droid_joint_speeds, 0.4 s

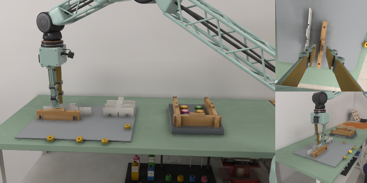R joints -12 54 58 0 68 -25, 1013 206 102, 0 0 -100, -60 80 -1, 36. Torso joints 22. Base. Camera -93 950 530, 62 -73 -29, -76 -65 0

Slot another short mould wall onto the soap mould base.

[0.00, 0.02, 0.04, 0.00, -0.06, 0.00, 0.80, 0.000, 0.000, 0.000, 0.000]
